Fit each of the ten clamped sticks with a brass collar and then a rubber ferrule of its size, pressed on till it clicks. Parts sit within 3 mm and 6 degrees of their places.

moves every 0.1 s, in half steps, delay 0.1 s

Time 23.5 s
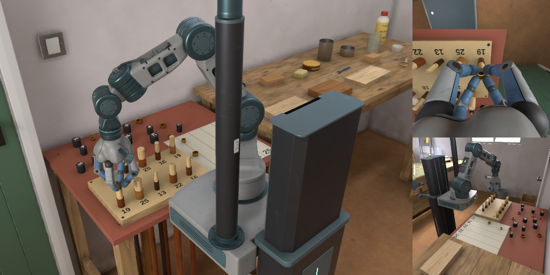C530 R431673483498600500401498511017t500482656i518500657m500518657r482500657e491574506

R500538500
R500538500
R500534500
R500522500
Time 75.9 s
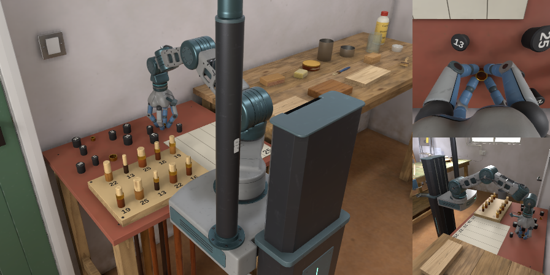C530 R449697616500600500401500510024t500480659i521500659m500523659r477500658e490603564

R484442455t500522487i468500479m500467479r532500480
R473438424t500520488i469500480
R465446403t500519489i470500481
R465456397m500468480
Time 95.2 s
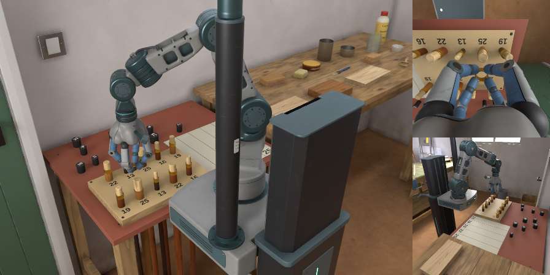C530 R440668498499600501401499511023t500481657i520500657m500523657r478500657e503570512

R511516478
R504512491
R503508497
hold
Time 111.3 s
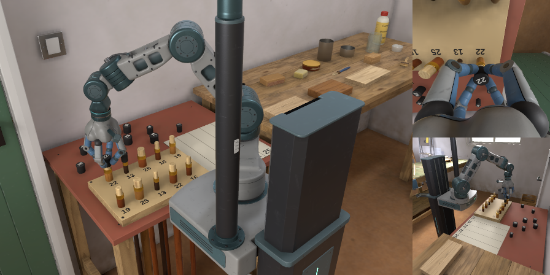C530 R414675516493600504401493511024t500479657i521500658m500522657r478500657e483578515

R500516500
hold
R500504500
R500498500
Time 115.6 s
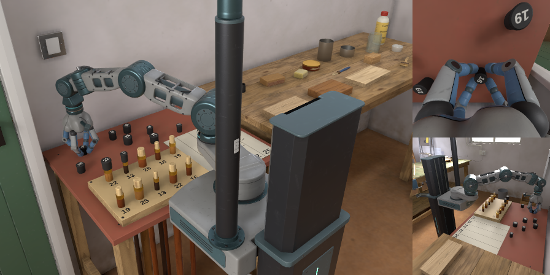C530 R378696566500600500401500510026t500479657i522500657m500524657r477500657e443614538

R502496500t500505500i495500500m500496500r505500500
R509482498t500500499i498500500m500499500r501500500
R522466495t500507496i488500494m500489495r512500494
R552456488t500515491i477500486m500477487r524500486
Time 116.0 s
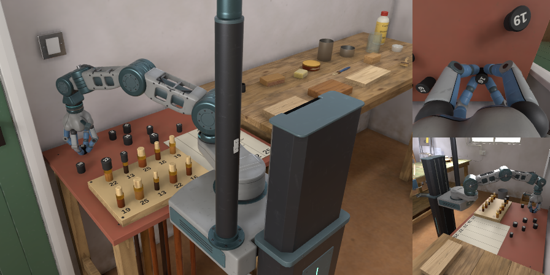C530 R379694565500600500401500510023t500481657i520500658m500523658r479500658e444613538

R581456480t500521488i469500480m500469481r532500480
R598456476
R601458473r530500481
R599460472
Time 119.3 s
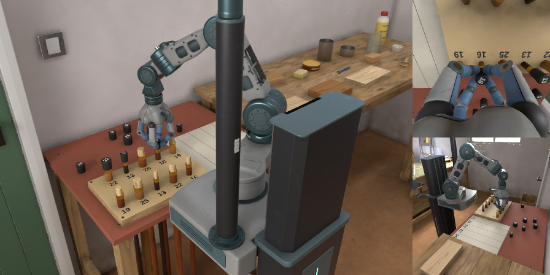C530 R452678546499600500401499511018t500483656i518500657m500520656r481500656e509573525

hold
Rt500514493i477500486m500477487r523500486
R498500500t500505498i492500496m500492496r508500496
R498496501t500499500i501500500m500501500r499500500
R496488501t500497500i503500500m500503500r497500500
R496468501t500495500i505500500m500505500r496500500
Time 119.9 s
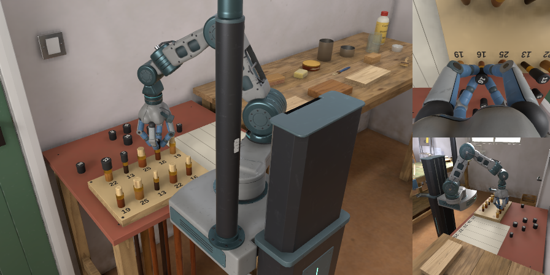C530 R452677546499600500401499511023t500480657i521500657m500522657r479500657e509573525

R495446505t500486500i513500500m500514500r487500500
R482430524t500486500i514500500m500511501r487500500
R466432549t500490500i509500500m500506501r491500500
R451458575t500498500i503500500r497500500
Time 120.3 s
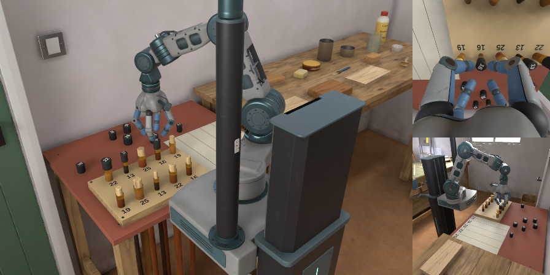C530 R448664551498600500401498511049t500465657i534500657m500533657r466500657e510571525

R444490588e439534547
R439516594500500498500i499500500
R439530594
R439538592
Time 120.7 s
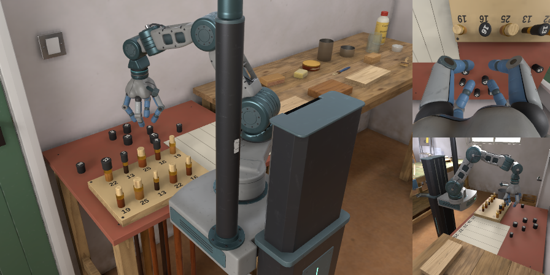C530 R438664567500600500401500511048t500466657i534500657m500533657r466500657e500577533

R442542589
R442546587
R442550587502500500500
R442554587
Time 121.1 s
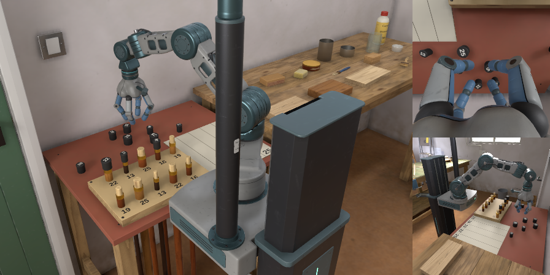C530 R424674588500600499401500511048t500466657i533500657m500533657r466500657e481590548

R445556584e432582552
R452554573
R461548561
R471536543
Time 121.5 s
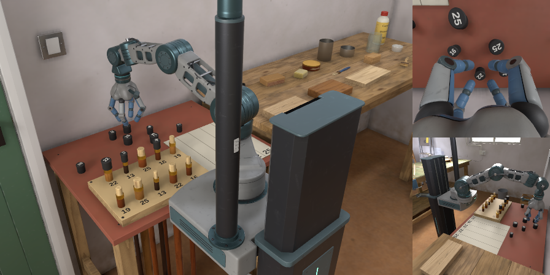C530 R415683602500600499401500511048t500466657i533500657m500533657r466500657e471603556

R481526526502500500500
R490516514
R497510505
R500504502
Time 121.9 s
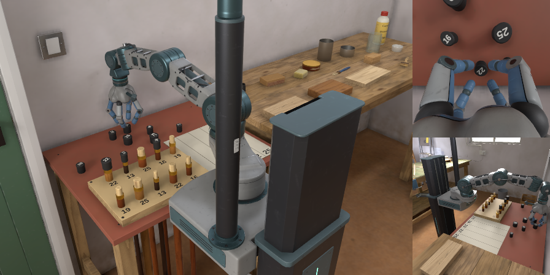C530 R412688607500600499401500511048t500466657i533500657m500533657r466500657e465611559

hold
hold
hold
R500520498t500504500i496500500m500495500r504500500
R502538499
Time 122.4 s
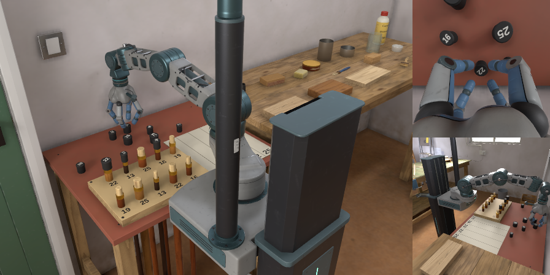C530 R412688607500600500401500511047t500466657i533500657m500533657r466500657e464611559

R502542499t500504500i496500500m500495500r504500500
R502528500t500504500i496500500m500495500r504500500
R500514500t500504500i496500500m500495500r504500500
Rt500504500i496500500m500495500r504500500
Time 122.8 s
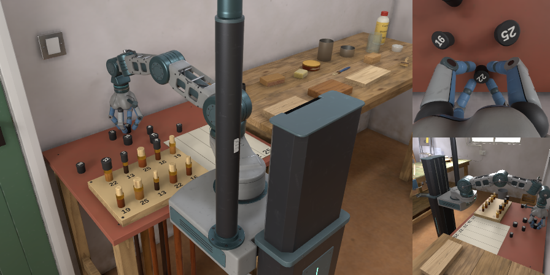C530 R412695607500600500401500511036t500472657i528500657m500527658r471500657e464614560

Rt500504500i496500500m500495500r504500500
R500496498t500504500i496500500m500495500r504500500
R501478496t500499500i496500500m500500499r504500500
R507458489t500499500i501500500m500500499r504500500
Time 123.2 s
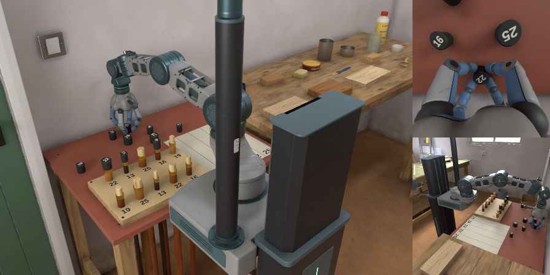C530 R412695607500600500401500511029t500475658i525500658m500523658r476500657e465613560

R521442464t500505498i494500498m500491497r505500498
R537436439t500514495i481500491m500479491r517500492e555430466
R549438421t500521490i470500483m500469483r528500484
R553448414t500522488i468500480m500467479r530500481
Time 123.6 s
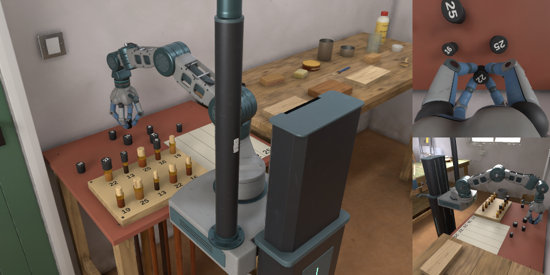C530 R416685600500600501401500511027t500476657i524500657m500522658r477500657e471603556

R553456408t500521489i469500481m500468480r529500482
R555462406
R557466407
R557468407
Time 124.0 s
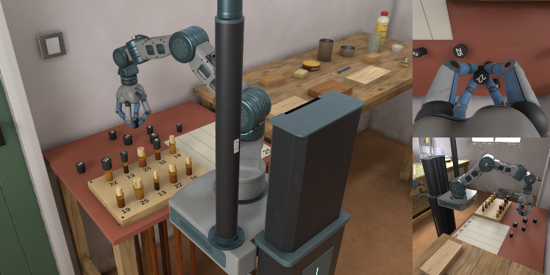C530 R428675579499600501401499511025t500477657i523500657m500521657r479500656e489585541

R556472404
R556474404
R558476405
R558478405e566470448
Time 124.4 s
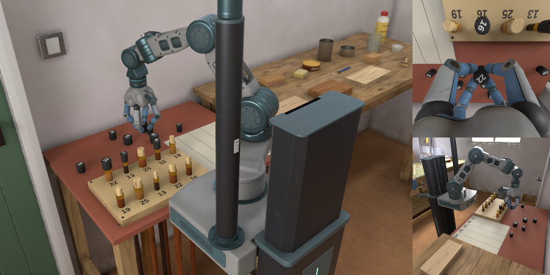C530 R439670562499600501401499511025t500477657i523500657m500521657r479500656e499577532

R558480403
R558482403
R556486402
R556492402
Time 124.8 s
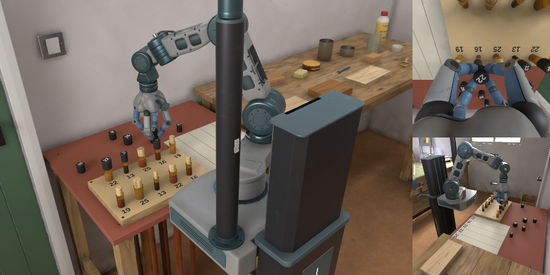C530 R450666543499600501401499511025t500477657i523500657m500521657r479500656e513570522

R558496401
R556502404
R548510419
R536516436
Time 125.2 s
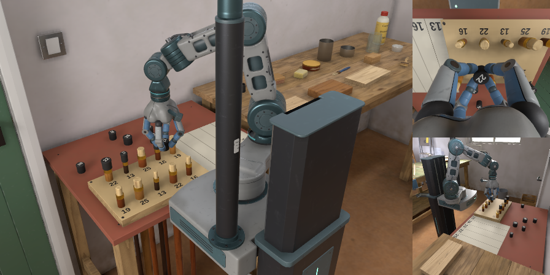C530 R462665523499600501401499511025t500477657i523500657m500521657r479500656e526566514

R522520460
R511518480
R504514493m500468479r528500483
R500508498
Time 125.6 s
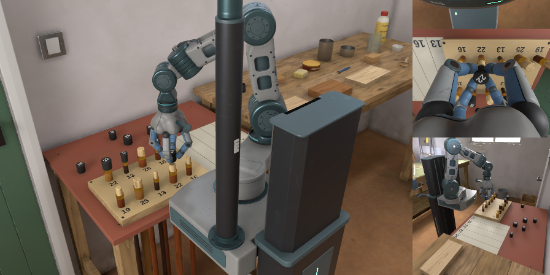C530 R468669513500600500401500511025t500477657i523500657m500521657r479500656e529566512

hold
hold
hold
R500504500498500500500
R501508502
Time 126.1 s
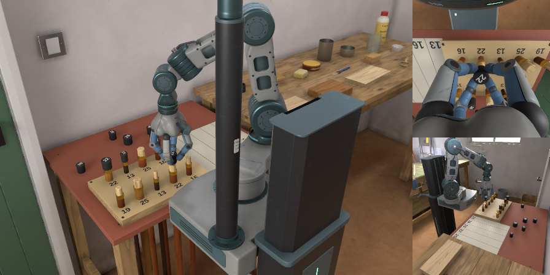C530 R468669513500600500401500511025t500477657i523500657m500521657r479500656e528566512

R501512502
R500516500
R500524500
R500530500r527499484
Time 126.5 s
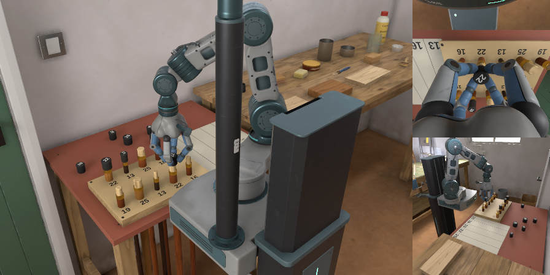C530 R468672513500600499401500511025t500477657i523500657m500521657r479500656e526566512

R500526500
R500522500
R500516500
R500510500
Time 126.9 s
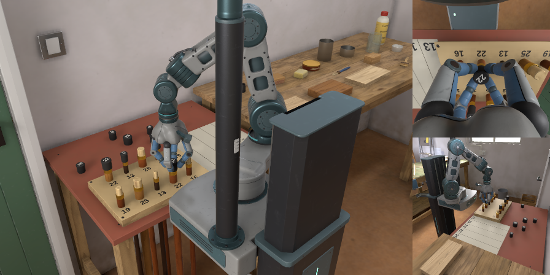C530 R468677513500600499401500511025t500477657i523500657m500521657r479500656e524567513

R502502500
R502496500
R502496500
hold
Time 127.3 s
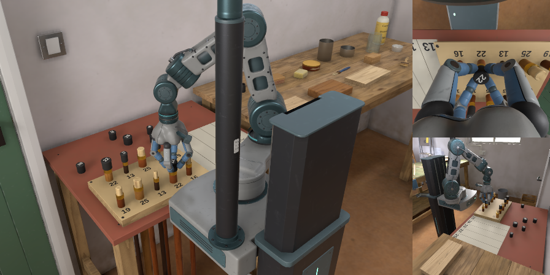C530 R468677513500600499401501511025t500477657i523500657m500521657r479500656e524567513

R500496500
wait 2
R500498500500500500500t500511495i483500492m500482491r514500493
Rt500501500i500500499m500501500r499500500
R500496500t500498500i502500500m500502500r498500500
R500488498t500496500i504500500m500504500r496500500
R500468498t500490500i510500500m500512500r490500500
R499448504t500488500i511500500m500513499r488500500
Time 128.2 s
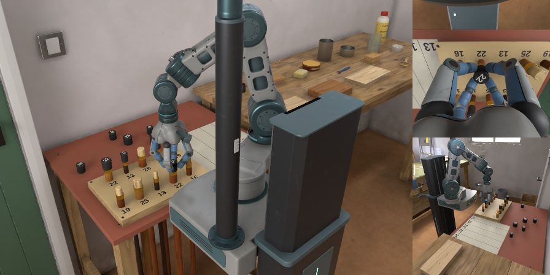C530 R468675513501600499401501511033t500473657i527500657m500525658r475500657e526566513

R491436531t500493500i507500500
R480436559t500498500m500504500r496500500
R470454583t500501500m500500501
R465476596
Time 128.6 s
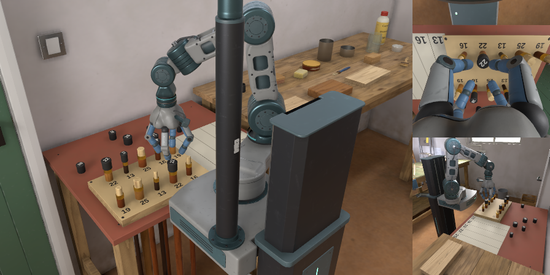C530 R465663521500600499401500511053t500464657i535500657m500536657r465500657e528566515

R463496604m500499500
R465508605
R465516605
R465522603
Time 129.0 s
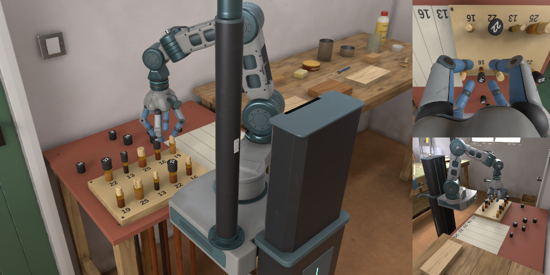C530 R458662542501600498401501510051t500465657i535500657m500535658r465500657e518568522

R465528603
R466532601e449536550
R464538598504500501500e447540551
R467544597
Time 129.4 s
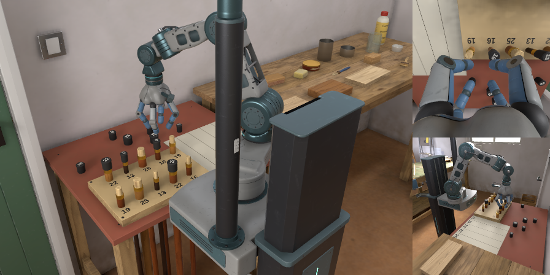C530 R451667563501600498401501510051t500465657i535500657m500535657r465500657e506575533

R466552593
R469558587
R477562571
R482560551
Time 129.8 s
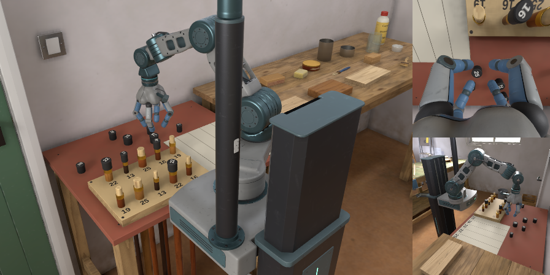C530 R444678581501600499401501510051t500465657i535500657m500535657r465500657e495584544

R489548530
R494534515
R499520506501500502500
R500512502
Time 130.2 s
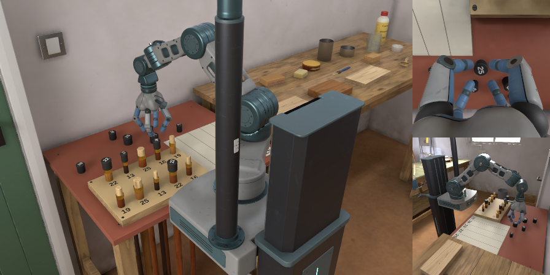C530 R442686587501600499401501510051t500465657i535500657m500535657r465500657e492588548

hold
hold
hold
R502518499t500504500i495500500m500495500r504500500
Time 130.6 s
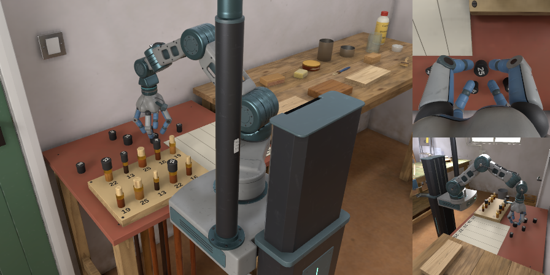C530 R442688587500600500401500510051t500465657i535500657m500535657r465500657e492588548

R503536497
R503540497t500504500i495500500m500495500
R500528500t500504500i495500500m500495500r504500500
R500514500t500504500i495500500m500495500
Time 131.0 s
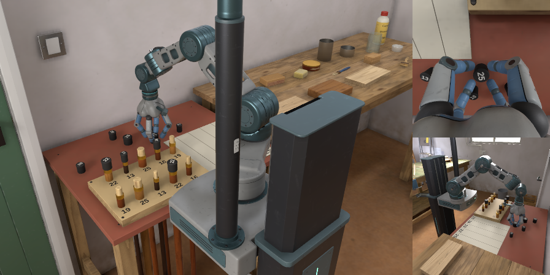C530 R443694587500600500401500510042t500469657i530500657m500530657r468500657e490591549

R500506500t500504500i495500500m500495500r504500500
Rt500504500i495500500m500495500r504500500
R500496500t500504500i495500500m500495500
R500478498t500502500i495500500m500499500r504500501
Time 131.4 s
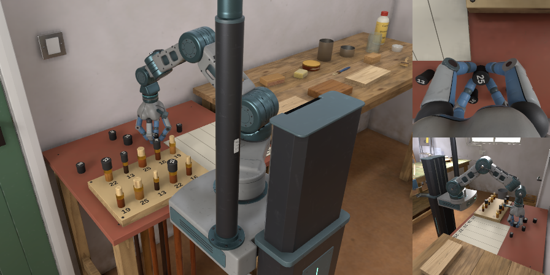C530 R443696587500600500401500510033t500473657i525500658m500525658r472500657e490591549

R498454491t500499500i500500499
R498432467t500508496i488500494m500487494r511500495
R496422439t500516492i476500487m500474487r522500488e527458455
R493426418t500522489i467500481m500466480r531500481e529456445
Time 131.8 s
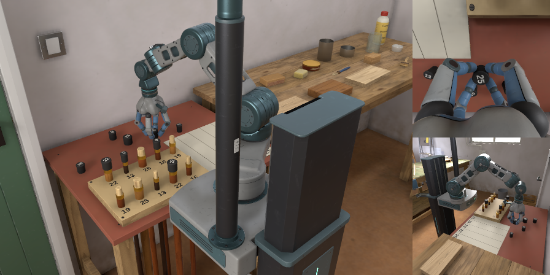C530 R442685582500600500401500510029t500475657i524500657m500524657r475500657e494584543

R494436406m500468481e530460443
R491450397r529500483
R492458393
R491466389
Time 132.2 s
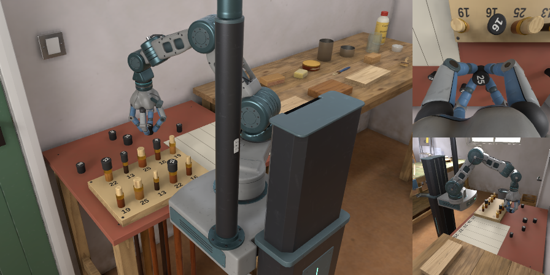C530 R441673563500600500401499511027t500476656i522500657m500523657r476500657e500576532

R491472391
R492482406
R493492424
R496502450
